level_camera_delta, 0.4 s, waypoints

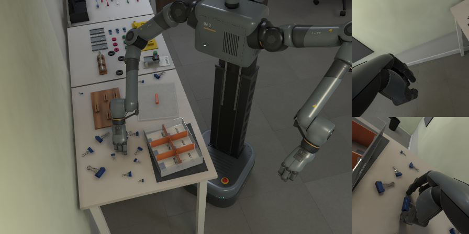R -294 1366 1032, 0 100 -1, -1 -1 -100, 25, tips 17 18 124, 26 75 125, 6 44 75, -13 40 67. L 391 1122 715, -1 100 1, 75 0 66, 15, tips 17 -31 123, 25 -63 125, 6 -63 125, -13 -41 67. Base. Camera 1383, -2 74 67, 100 3 0

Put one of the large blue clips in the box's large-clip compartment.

R500503501501500500491t500506500i499492500m500500501r500500500 L499501499500500500501t500500500i500500500m500500500r500500500 B501500500
